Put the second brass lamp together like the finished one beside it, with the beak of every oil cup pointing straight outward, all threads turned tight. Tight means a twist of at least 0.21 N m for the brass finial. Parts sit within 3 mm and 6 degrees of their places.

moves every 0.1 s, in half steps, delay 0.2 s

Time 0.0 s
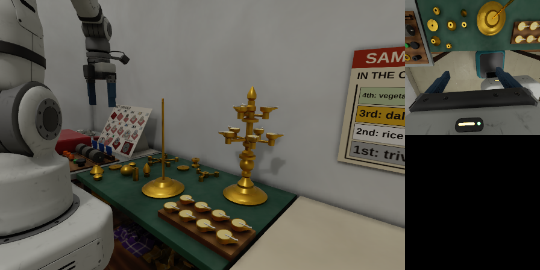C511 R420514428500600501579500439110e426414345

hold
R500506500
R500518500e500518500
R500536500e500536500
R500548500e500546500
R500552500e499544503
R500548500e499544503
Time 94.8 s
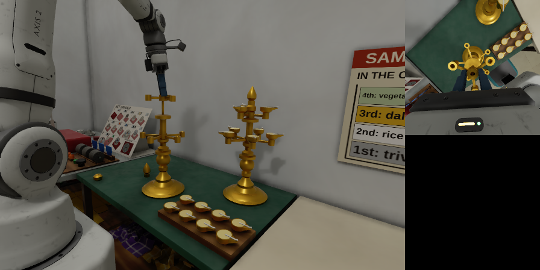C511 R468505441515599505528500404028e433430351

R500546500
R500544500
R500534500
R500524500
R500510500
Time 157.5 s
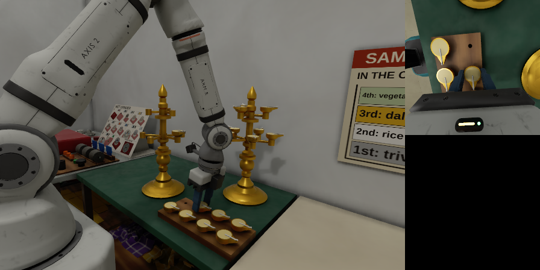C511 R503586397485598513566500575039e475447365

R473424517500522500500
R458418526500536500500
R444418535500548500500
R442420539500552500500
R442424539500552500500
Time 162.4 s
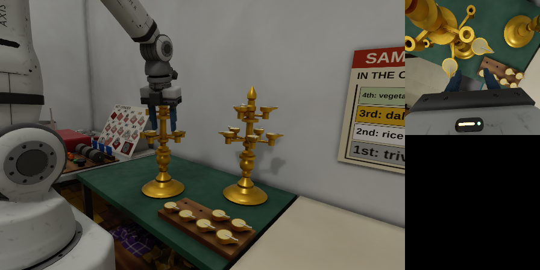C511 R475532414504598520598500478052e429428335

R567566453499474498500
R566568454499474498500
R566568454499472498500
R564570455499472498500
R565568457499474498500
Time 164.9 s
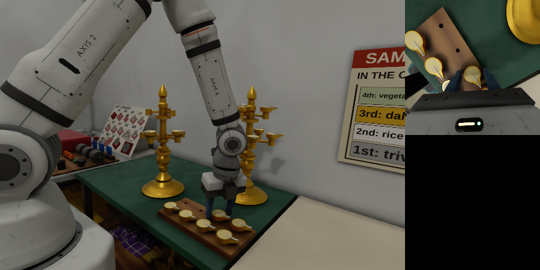C511 R516586386493598519594500535052e479446357

hold
hold
hold
hold
hold
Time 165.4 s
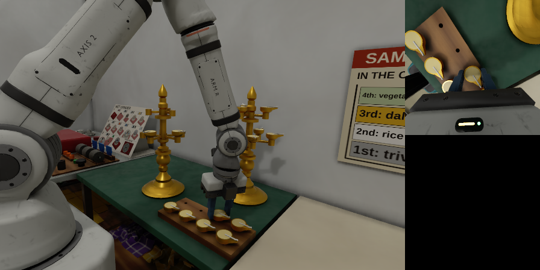C511 R516586386493598519594500535039e479446357

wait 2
R500480500
R498458504500498500500
R491436515499490498500
R482424532497480499500
R473420552496470498500
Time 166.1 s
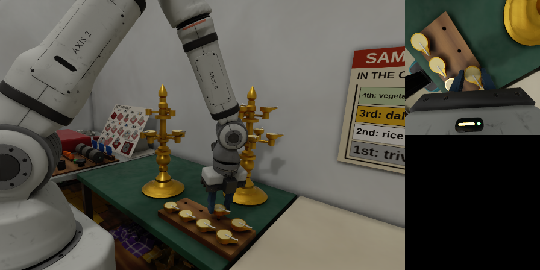C511 R515580387493598518593500536038e476444356

R465420564496462498500
R461420569496458498500
R463420573493456497500
R468424577495456496500
R473426581496456498500
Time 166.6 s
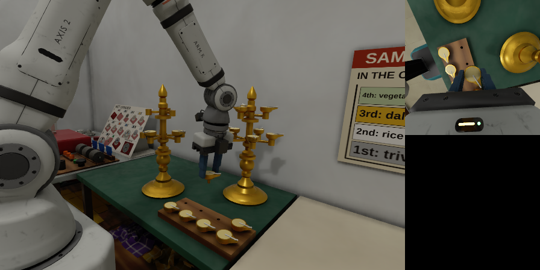C511 R507559402491599512578500563038e460437356

R479428584498456497500
R484432588499456498500
R483440593500454500500
R478448596502450503500
R463456596504448507500
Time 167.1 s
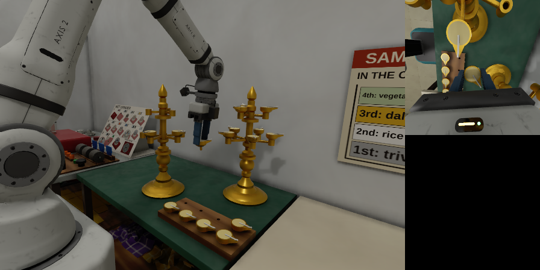C511 R501540423491599505547500588038e453435360

R448462591504450510500
R440472578502456511500
R440484559501462509500
R453496539501474506500
R469502522500484504500
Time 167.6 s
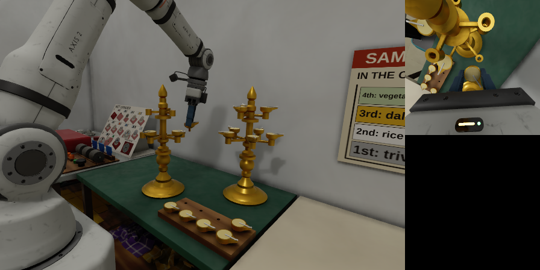C511 R489531446483599500505501600038e452440372

R485504510
R497502502501498502500
hold
hold
hold
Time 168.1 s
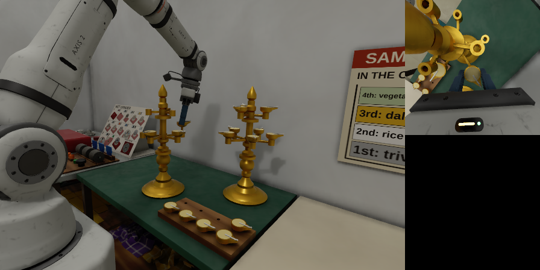C511 R483531450481598499495500600038e451441376

R500504500
R499510498
R499512498
R500510500
R502510499
R500510500
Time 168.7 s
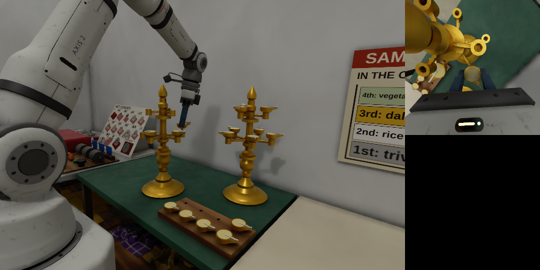C511 R483533450480598499495500600038e452441376

R500510500
R500510500
hold
R500502500500500500513
hold
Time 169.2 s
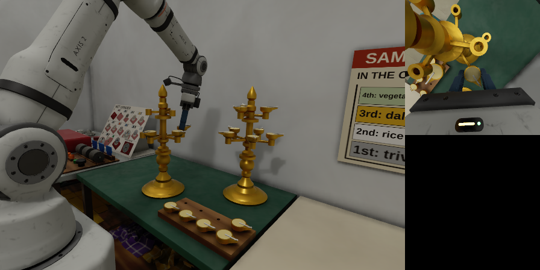C511 R484536450481598499495500600038e452442377

hold
hold
hold
hold
hold
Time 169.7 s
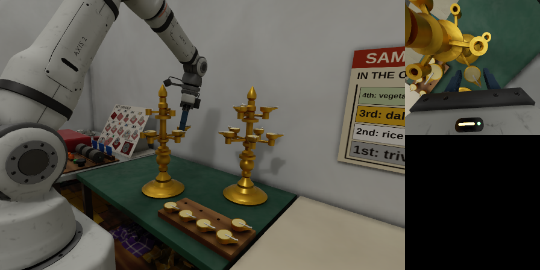C511 R484536450481598499495500600051e452442377

hold
R505482492
R509464485500502500500
R517456463500510500500
R523464443501516502500
R531478417499520503500
R535494401499524503503
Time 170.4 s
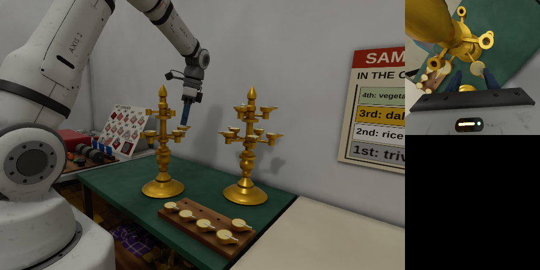C511 R486529445480598500499500600051e451440373

R536514395499528503500
R534530396500528500500
R529548402499528498500
R523562408499528498500
R520572412497526499500
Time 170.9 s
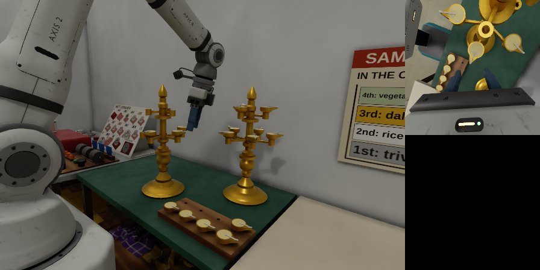C511 R495532420479598505522499598054e450434358

R520576415497526499500
R516576417499526498500
R515574415499526498500
R517574414499526498500
R518574416499526498500
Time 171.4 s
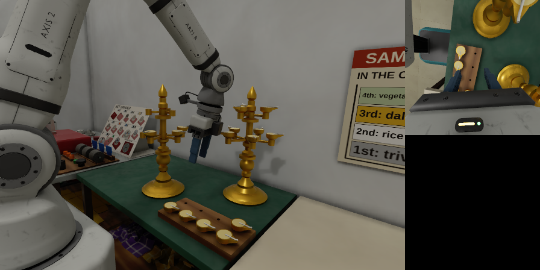C511 R500551397481598510545500589054e453433351

R515570422499524498500
R513562433499522498500
R509546450497518499500
R507532465497512499500
R503516482
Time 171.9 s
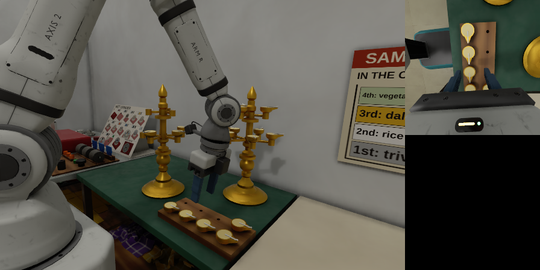C511 R504569377485598513563500577054e462436348

hold
R500500500
hold
hold
hold
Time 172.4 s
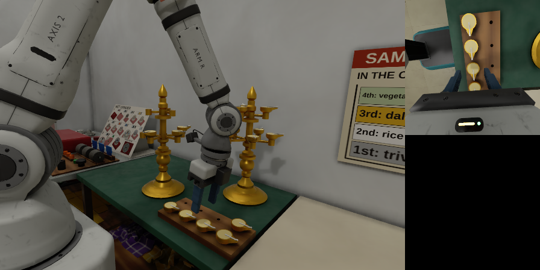C511 R505572374485598513566500575054e466437348

R500516500
R500536500
R500552500
R500554500
R500544500
R500532500
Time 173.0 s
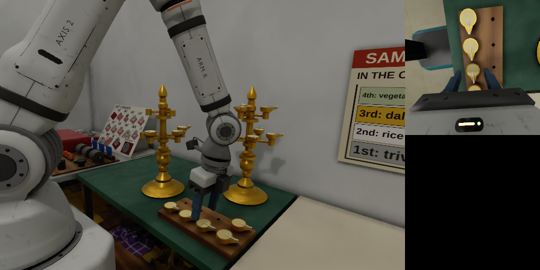C511 R505578374485598513566500575054e471440350

R500516500
hold
hold
R500498500500498500473
hold
R500500500
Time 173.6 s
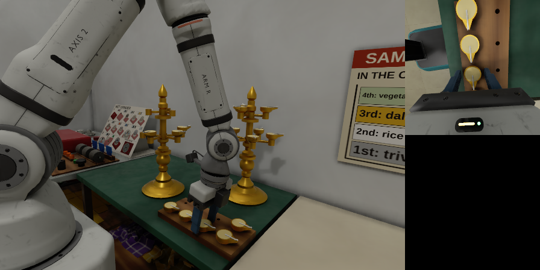C511 R505586374485598513566500575054e477444353

hold
hold
hold
hold
hold
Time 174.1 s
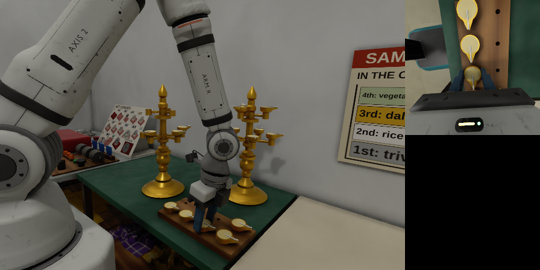C511 R505586374485598513565500576039e477444353

R500480500
R498458501500504500500
R487434510500516500500
R478420521500532500500
R466412533500546500500
R456412539501556502500
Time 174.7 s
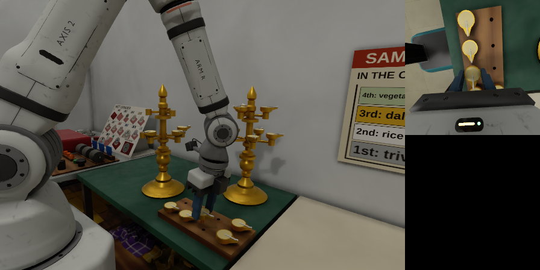C511 R503576375486598514571500570039e470439350

R453420541503560501500
R454426540503558501500
R456432539501556502500
R457436536501552502500
R458440535501550502500
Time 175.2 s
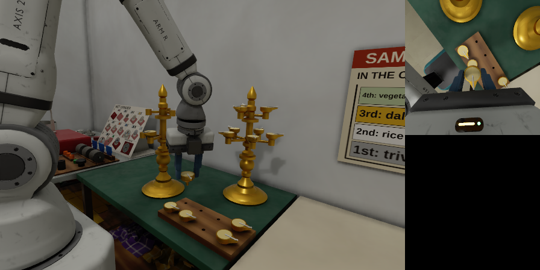C511 R492555385495598520596499528039e443430342

R462440533501548502500
R464442532501546502500
R462444530502544499500
R462446530502544499500
R464448532501544502500
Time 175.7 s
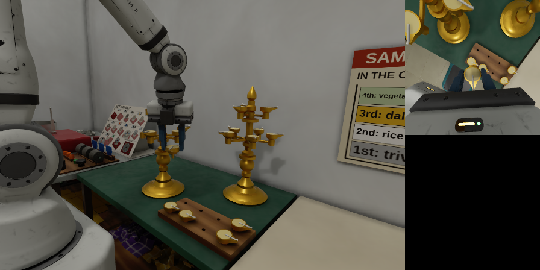C511 R482539394503598521599500485039e426428331

R464452532501544502500
R461456532500542500500
R456460532500542500500
R455468533501542502500
R452476537501544502500
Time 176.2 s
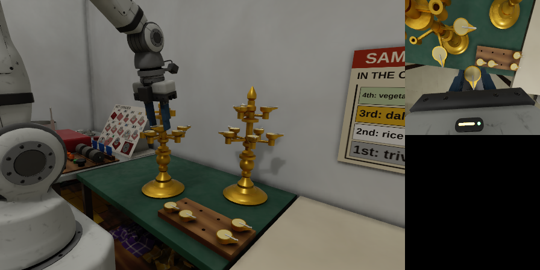C511 R471526402512598518586499449039e420429321

R449484539500544500500
R445492541500544500500
R443500545501546502500
R444508554501550502500
R448516563499552503500
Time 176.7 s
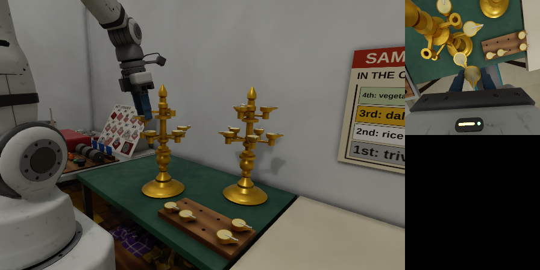C511 R458522412518598513560499420039e424429322

R462522575499556503500
R476524583501558502500
R492524585501554502500
R503524581501548502500
R508522559501536502500
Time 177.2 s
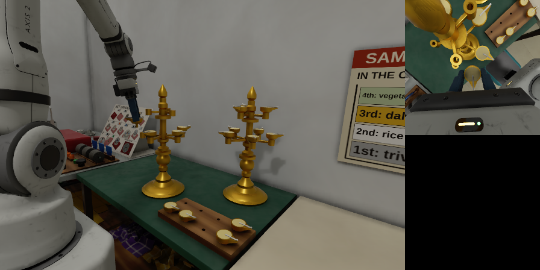C511 R448526431521598503515500401039e428429343

R509518537502522499500
R505510516502510499500
hold
hold
hold
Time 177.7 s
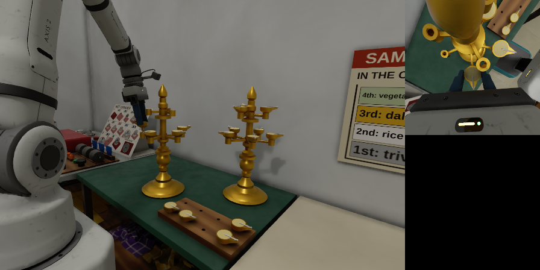C511 R449531442520598498491500400039e429432360

R500500500
R500506500500498500500
R500510500
R500510500
R500510500
R500510500
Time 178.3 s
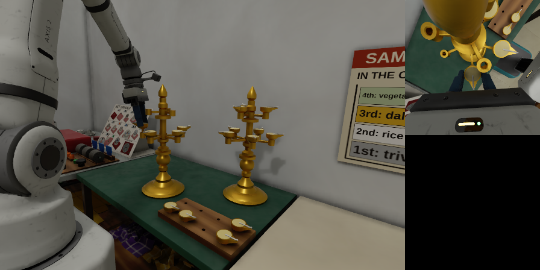C511 R449532442520598499492500400039e430432361

R499512498
R500512500
R500508500
hold
R500500500500500500513
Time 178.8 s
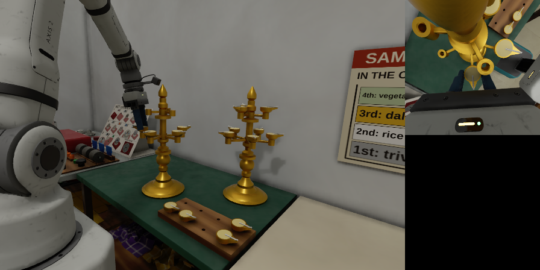C511 R449535442520598499492500400039e430433362

hold
hold
hold
hold
hold
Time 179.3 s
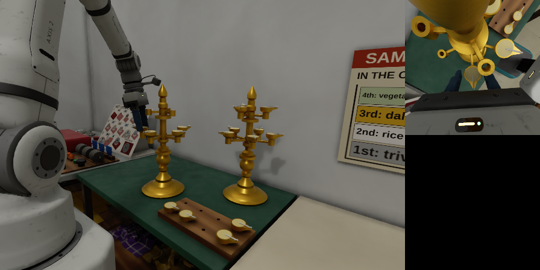C511 R449536442520598499492500400052e430433363

R497482495500494500500
R494468487500486500500
R495462473500470500500
R498470459500456500500
R501480445500442500500
R505486436500432500500
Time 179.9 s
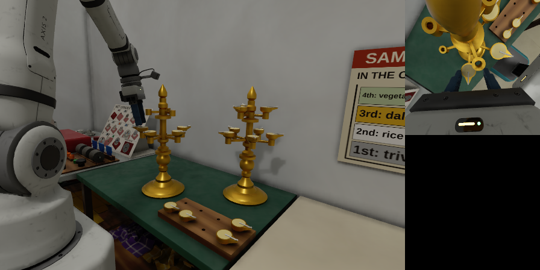C511 R448530439520598502508500400052e429431357

R508490434500430500500
R511496434500432500500
R514502439500436500500
R514506444498440501500
R516510450498444501500
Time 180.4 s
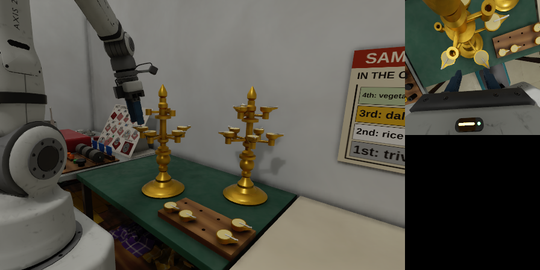C511 R450527422516598513562500422052e427428335

R517516456500446500500
R521522461499446498500
R523526465497448499500
R523530469498450501500
R524532471498452501500
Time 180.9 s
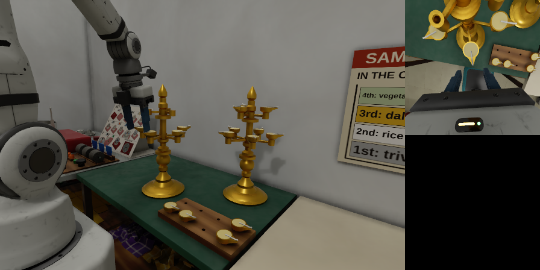C511 R455531410508598519592500461052e424428323

R526534474499452498500
R529534475499452498500
R530536476500452500500
R532538475500452500500
R535540476499450498500
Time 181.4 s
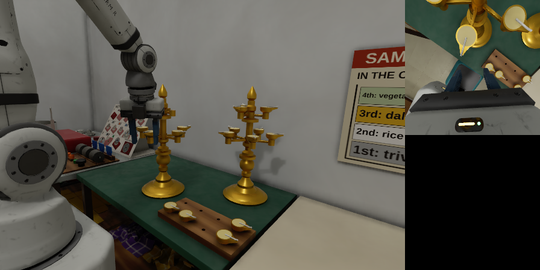C511 R462540403499598519600500503052e424428326

R539540476499450498500
R541542475500448500500
R543544475500446500500
R545546474499444498500
R549548472499442498500
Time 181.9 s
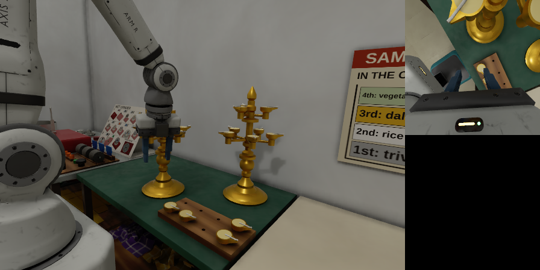C511 R472551397491598517588500547052e431428337

R551552468500438500500
R554554469500436500500
R552554470502436499500
R548550470502442499500
R539538476500454500500
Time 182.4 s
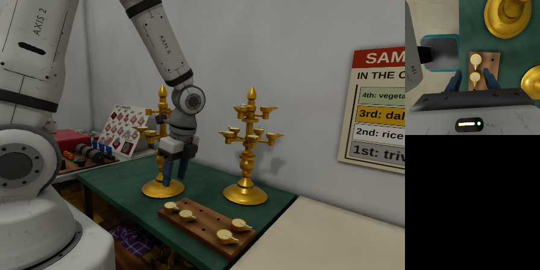C511 R485564389483598510551500586052e448432349

R527526483500468500500
R514514492500482500500
hold
hold
hold
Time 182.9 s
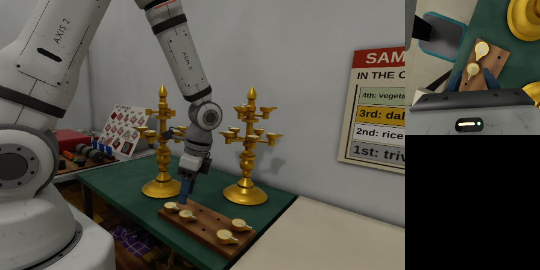C511 R492572385480598504522500597052e461437355

hold
R500518500
R500538500
R500552500
R500552500
R499544498
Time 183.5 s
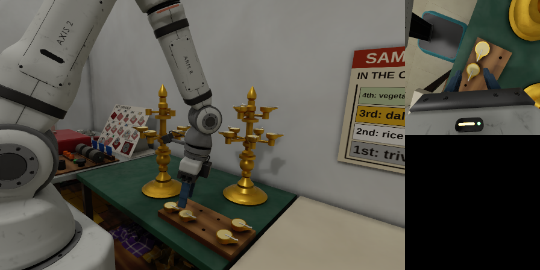C511 R492576385481598504523500597052e464438357

R500532500
R500516500
hold
hold
R500500500500500500475
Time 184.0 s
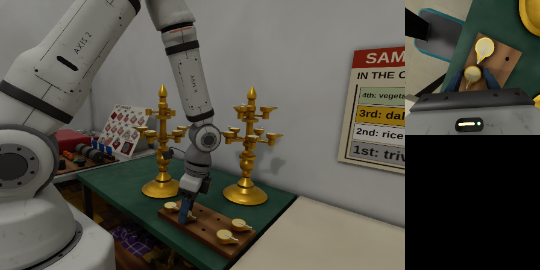C511 R492586385481598504523500597052e472443362

hold
hold
hold
hold
hold
hold
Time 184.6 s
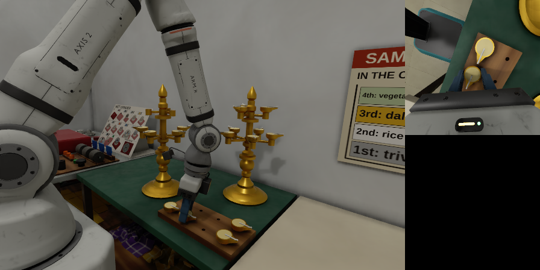C511 R492586385481598504523500597039e472443362

hold
R500478500
R501456502500504500500
R503432512500518500500
R505416527500536500500
R508404542500556500500
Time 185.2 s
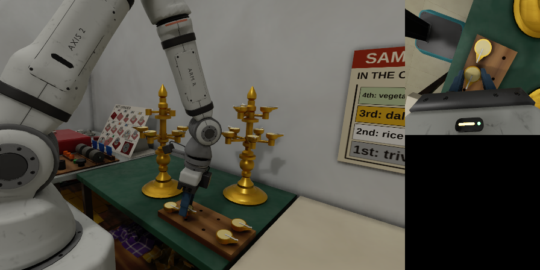C511 R492580385481598505525500597039e468441360

R509400549500568500500
R511402552501572502500
R511408552501572502500
R509414553501572502500
R509418553501570502500
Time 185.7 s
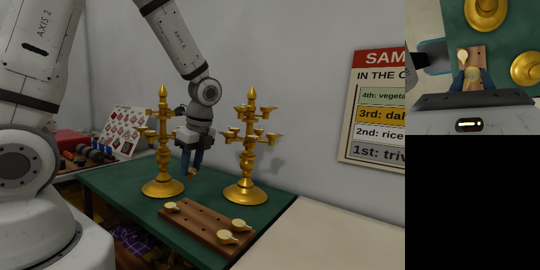C511 R495555396486598514571500570039e451433350

R509424553501566502500
R508432551500564500500
R507442552500564500500
R506448555502562499500
R507454557502560499500
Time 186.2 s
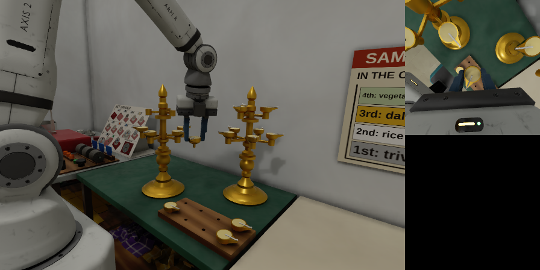C511 R497535410497598520599500517039e441430345

R504460556500558500500
R501468558500558500500
R498472560500558500500
R494474563500556500500
R491478565503556501500
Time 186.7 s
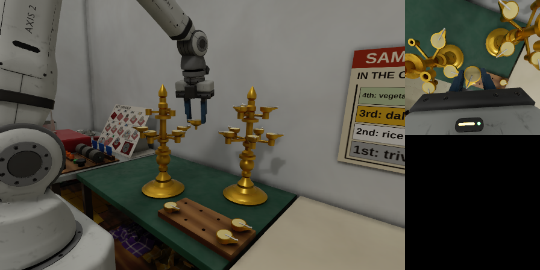C511 R498525425508598519593499464039e439430347

R485482566503556501500
R480484569502558499500
R473484574500558500500
R468488577502558499500
R462492578502560499500
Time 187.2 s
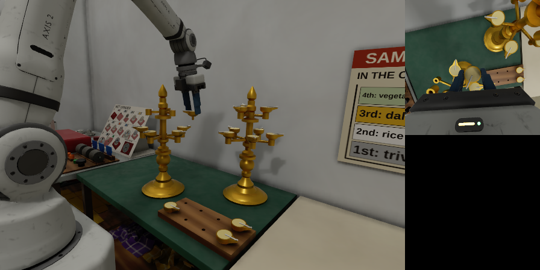C511 R494519442517598514564500423039e441432356

R456494577502562499500
R449498574502564499500
R447502566499568498500
R444508554500570500500
R443516538500572500500
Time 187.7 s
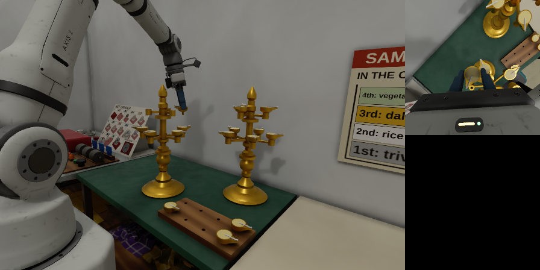C511 R483518462523597503514500401039e441438373

R445524511501576502500
R449530487501578502500
R457536465502574503500
R463540455504566502500
R474536458504550502500
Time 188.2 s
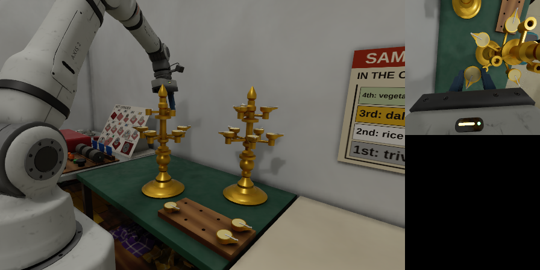C511 R469524466519598489449500414039e438444385

R483528468501532502500
R494518483
R499506494500504500500
hold
hold
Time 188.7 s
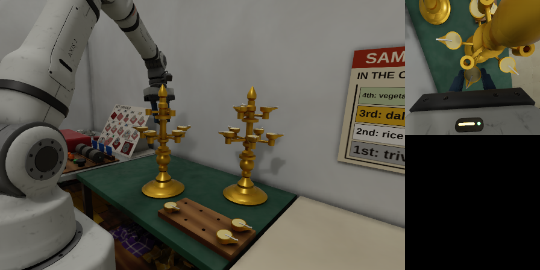C511 R464531458513598485425500434039e437442382

hold
R501504502
R500508500
R500510500
R500510500
R500510500
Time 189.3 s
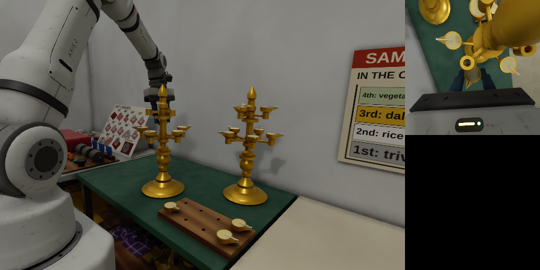C511 R464532459513598485425500434039e437442382

R500512500
R500512500
R500510500
hold
R499502498500500500513
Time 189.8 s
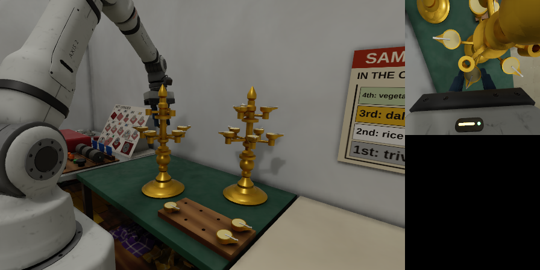C511 R464535459513598485425500434039e438443383

hold
R500500500
hold
hold
hold
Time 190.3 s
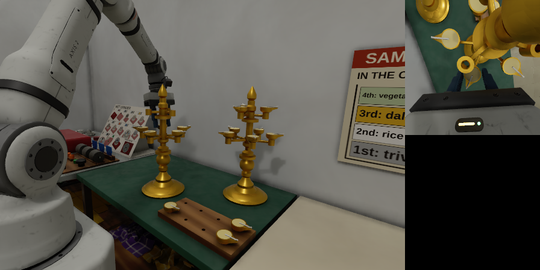C511 R464536459513598485425500434049e438443384

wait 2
R499480503500498500500
R497460507500494500500
R497436514500484500500
R500420519500472500500
R512416519500462500500
